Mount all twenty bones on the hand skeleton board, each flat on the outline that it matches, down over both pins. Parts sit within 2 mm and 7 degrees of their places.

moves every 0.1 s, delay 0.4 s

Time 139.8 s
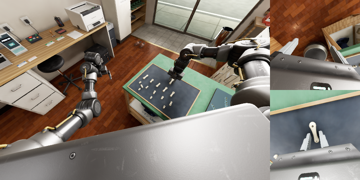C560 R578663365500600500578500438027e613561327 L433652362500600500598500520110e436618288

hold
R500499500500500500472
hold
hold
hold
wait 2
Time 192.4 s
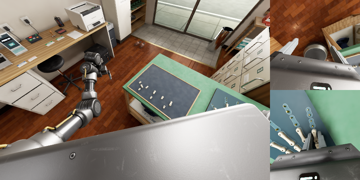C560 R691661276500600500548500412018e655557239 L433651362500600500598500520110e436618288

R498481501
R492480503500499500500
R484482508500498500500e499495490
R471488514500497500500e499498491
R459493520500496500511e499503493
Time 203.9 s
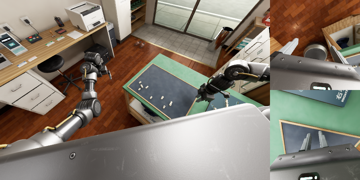C560 R609652317501600500482500402026e650554281 L433651362500600500598500520110e436619288

R446504495500456501500e458507551
R455508496500464501500e460509542
R469512497500475500500
R482518497500485500500
R492521498500493500500
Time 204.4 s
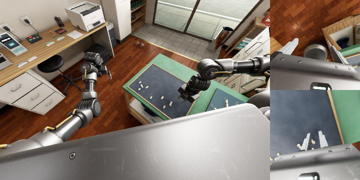C560 R579652316500600500563500422026e635557307 L433651362500600500598500520110e436618288

R498521499
R499517500
R500512500
R500506500
R500502500
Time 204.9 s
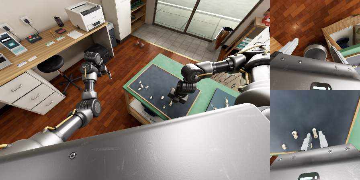C560 R567659314500600500584500446026e622563321 L433651362500600500598500520110e436618288

hold
hold
R500500500500500500474
hold
hold
hold
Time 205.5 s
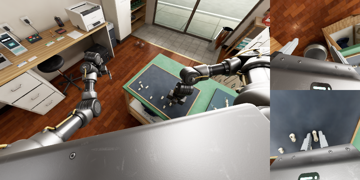C560 R567663315500600500584500446026e621566320 L433651362500600500598500520110e437618288

hold
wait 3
R500497500
R500493500
R501486500
R504480500
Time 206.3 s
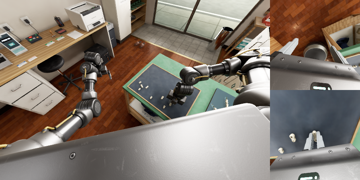C560 R567663315500600500584500446012e621566320 L433651362500600500598500520110e437618288

R513477501
R525476501
R540481502500501500500
R554489502500502500500
R565496503500503500500
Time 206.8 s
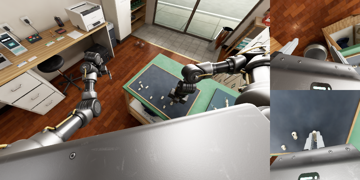C560 R568658315500600500584500446012e623563320 L433651362500600500598500520110e437618288

R571499502
R574499501500502500500
R574500500500502500500
R575500499500503499500
R576500498
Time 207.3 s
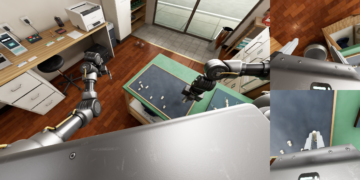C560 R591651316500600500583500444012e640556301 L433651362500600500598500520110e436618288

R574499497500502499500
R575499496500502500500e507498466 Le500500499
R575500494500503500500
R574501494
R575502492500502499500
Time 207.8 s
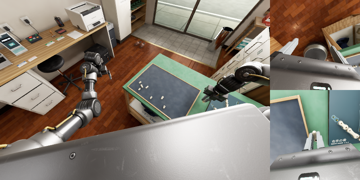C560 R628651316500600500581500441012e653552272 L433651362500600500598500520110e436618288

R574503492501502499500
R569506492501502499500
R561509492500502499500
R550510493
R535510496500501499500
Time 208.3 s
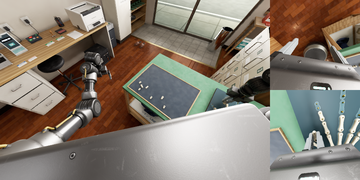C560 R664652313499600500579501438012e655551261 L433651362500600500598500520110e436618288

R521508498
R509506499
R502503500500500499500
hold
R499500500
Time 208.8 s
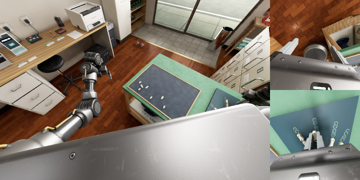C560 R688656309499600500577501436012e654553268 L433651362500600500598500520110e436618288

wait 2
R500501500
R500503500
R500505500
R500506500
R500506500
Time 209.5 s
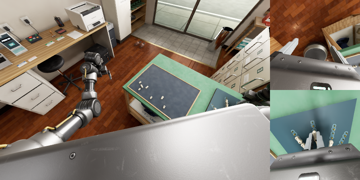C560 R690657309500600500577500436012e653553271 L433651362500600500598500520110e436618288

R500505500
R500505499
R500505500
R500504500
hold
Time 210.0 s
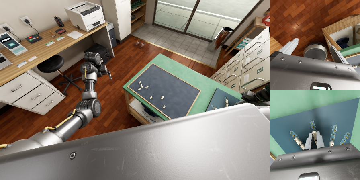C560 R690659309500600500577500436012e653554272 L433651362500600500598500520110e436618288

hold
hold
R500500500500500500510
R500500500500500500507
hold
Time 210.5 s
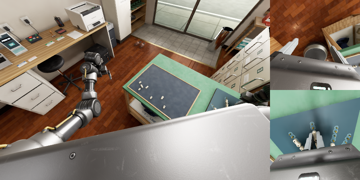C560 R690662309500600500577500436012e653555273 L433651362500600500598500520110e436618288

R499500500
R499498500
R499494500
R500488500
R500483500
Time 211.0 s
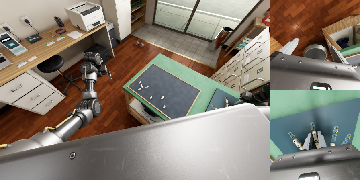C560 R690662309500600500577500436019e653555273 L433651362500600500598500520110e436618288

R495480501500502500500
R487480503500505500500
R474484506500508500500
R461490509500512500500
R448495513500517501510e502500489
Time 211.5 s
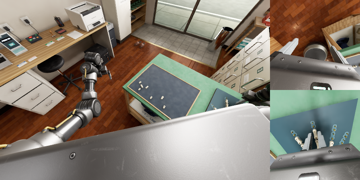C560 R690657309500600500577500436019e653554271 L433651362500600500598500520110e436618288

R437498517500521501500e501503495
R430500519500523501500
R425500519500524500500
R426500519499525500500
R425500519500525501500
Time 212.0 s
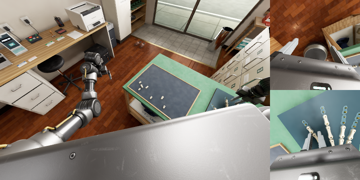C560 R670651314500600500560500420025e655551263 L433651362500600500598500520110e436618288

R426500519500525501500
R426500518500525501500
R426500519500525501500e483503551
R426500519500525501500e477501556
R425499520500525501500e470503560
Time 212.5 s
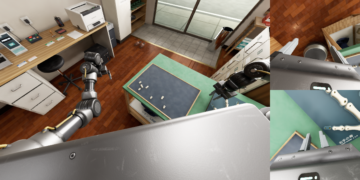C560 R638651323501600500527500404029e654552270 L433651362500600500598500520110e436618288

R425500519499525500500e466503561
R425500518499525501500
R426500519500525500500
R426499519500525500500
R426500519500525500500
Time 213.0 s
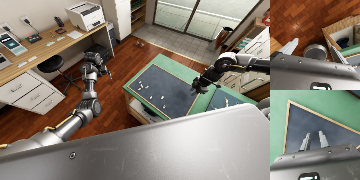C560 R599651333500600500482500402029e641554300 L433651362500600500598500520110e436618288

R426500519500525501500e440505547
R425500519500525501500
R426499518500525500500e434503537
R426499518500525500500e429497533
R428500519501524500500e428496527
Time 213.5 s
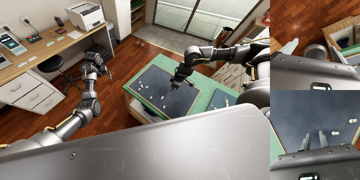C560 R567651341500600500448500415029e622557322 L433651362500600500598500520110e436618288

R431500518501523500500e434500519
R439503515500521500500e442506512
R450507512500517501500
R465513509500512501500
R479519506501507500500
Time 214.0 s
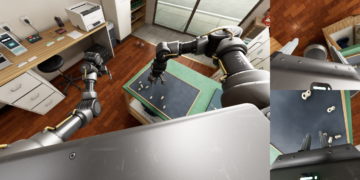C560 R532651350501600500418500443029e589557340 L433651362500600500598500520110e437618288

R491522503501503500500
R497521501
R499517500
R500511500
R500506500
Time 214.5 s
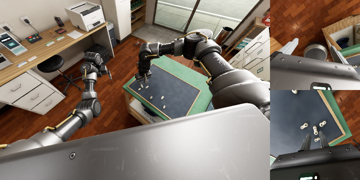C560 R513657355501600500407500462029e567562343 L433651362500600500598500520110e437618288

R500502500
hold
hold
hold
R500500500500500500471
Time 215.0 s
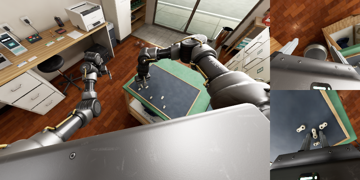C560 R512663355500600500407500462029e565567342 L433651362500600500598500520110e436618288

hold
hold
hold
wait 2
R500497500
R500493500
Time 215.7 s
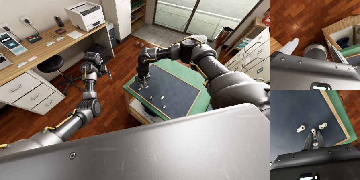C560 R512663355500600500407500462015e565567342 L433651362500600500598500520110e436618288

R502486499
R504480498500499500500
R512477495500496500500
R523477492499493500500e526481500
R538481487499490500500e540482497
R552488483500486500500e550485493
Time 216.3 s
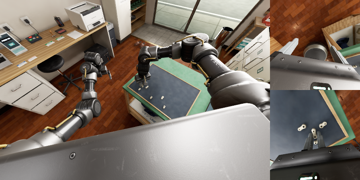C560 R513660355500600500407500462015e566565343 L433651362500600500598500520110e437618288

R562495479500483500500
R567498477499481500500
R570500476499480499500
R570501476500480499500
R570500476500480500500
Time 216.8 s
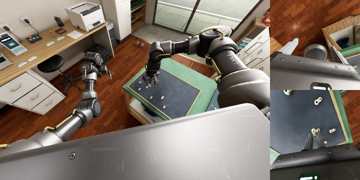C560 R529651349500600501415500448015e581558342 L433651362500600500598500520110e437618288

R571500475500480500500e564493457
R571500475500480500500
R571500475500480499500
R571500476500480499500
R570500476500479500500
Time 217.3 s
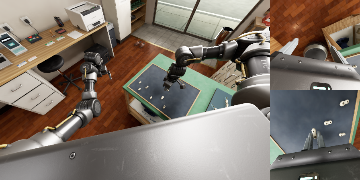C560 R562651338500600500436500423015e612556329 L433651362500600500598500520110e437618288

R570500476500479500500
R571500476500479500500
R570499476500480499500
R571500476500480499500
R571500476500480499500
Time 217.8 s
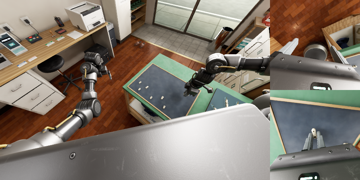C560 R596652326499600500466500406015e640554302 L433651362500600500598500520110e436618288

R571500476500479499500e511500445
R571500476500479499500e507503451
R569500476500479500500e505501460
R570500476500479500500e502497468
R571500475500479499500e502497478
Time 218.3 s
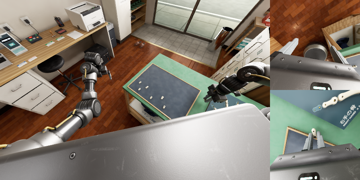C560 R630652315500600500498500400015e653552270 L433651362500600500598500520110e436618288

R571501476500480499500e501498487
R569503477500480499500
R565506478500481499500
R559509481500482499500
R546510485500486499500
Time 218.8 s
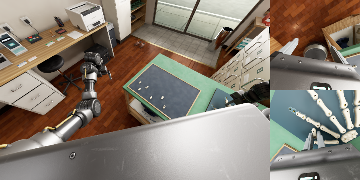C560 R668652302499600500535500406015e656552251 L433651362500600500598500520110e436618288

R534510490500490499500
R520508494500494499500
R509505497
R503503499
R500501500
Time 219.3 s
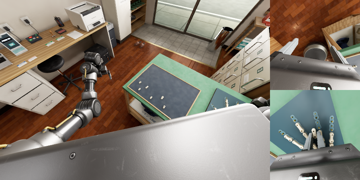C560 R692655294499600500557500418015e656551256 L433651362500600500598500520110e436618288

hold
hold
R499501500500499500500
R499503500
R499505500
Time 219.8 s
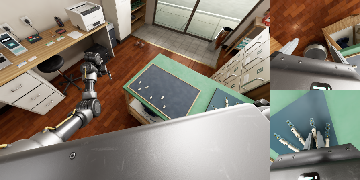C560 R696657292500600500560500420015e655552260 L433651362500600500598500520110e436618288

R500506500500499500500
R500506500
R500506500
R500505500
R500505500
R500504500
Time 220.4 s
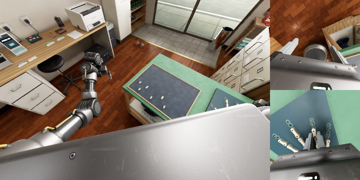C560 R696659293500600500561500421015e655552261 L433651362500600500598500520110e436618288

hold
hold
R500500500500500500510
R500500500500500500507
hold
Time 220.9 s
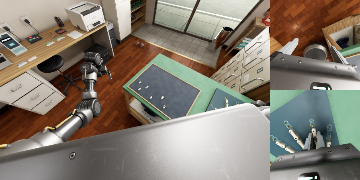C560 R696661293500600500561500421015e655553262 L433651362500600500598500520110e436618288

hold
hold
R499496500
R499491500
R499485499
R498481500
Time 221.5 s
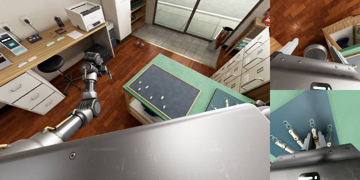C560 R696662293500600500561500421022e655553262 L433651362500600500598500520110e436618288

R492480503
R483482508
R470487515500498500500
R459493520500497500507
R447497524500497501500
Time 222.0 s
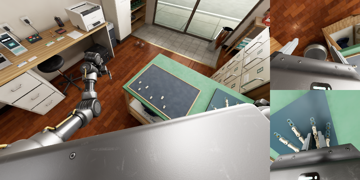C560 R695656293500600500561500421022e655552259 L433651362500600500598500520110e436618288

R438499527500497501500
R432500528500497501500
R430500526500497500500
R430500525500497500500
R430500523500496500500
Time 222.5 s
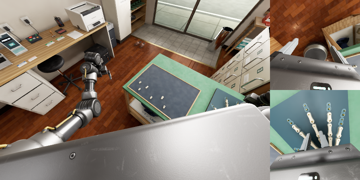C560 R677651301500600500564500423029e656549254 L433651362500600500598500520110e436618288

R429500521500496501500
R430500519500496501500
R429500518500497501500
R429500517500497501500
R427500515500496501500
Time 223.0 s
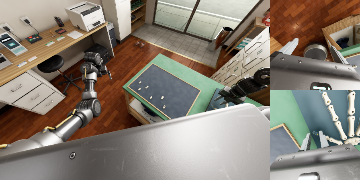C560 R644651313501600500568499427029e655550261 L433651362500600500598500520110e436618288

R428500513500496500500e477508558
R428500511500496500500
R427499511500497500500
R427499508499497501500
R426500507499497501500
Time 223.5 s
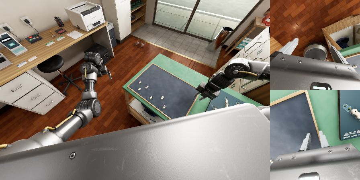C560 R610651321500600500572500431029e650554281 L433651362500600500598500520110e436618288

R429501505500496500500e445506560
R433502504500496500500e440499556
R444505502e447499544
R456509501500498500500
R473516499
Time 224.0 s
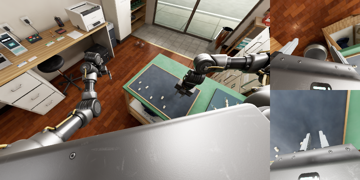C560 R575652326500600500576500435029e632559311 L433651362500600500598500520110e436618288

R485520500
R495521500
R498519500
R500514500
R500509499
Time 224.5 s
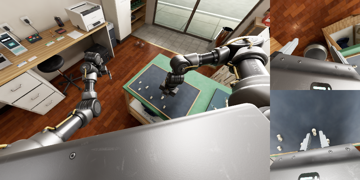C560 R554656326501600500578500438029e609561330 L433651362500600500598500520110e437618288

R500504500
hold
hold
hold
R500500500500500500471
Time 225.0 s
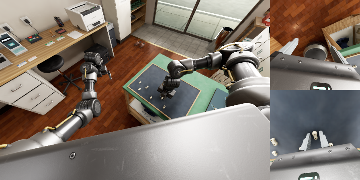C560 R553663326500600500578500438029e607567330 L433651362500600500598500520110e436618288

hold
hold
hold
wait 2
R500497499
R500493499
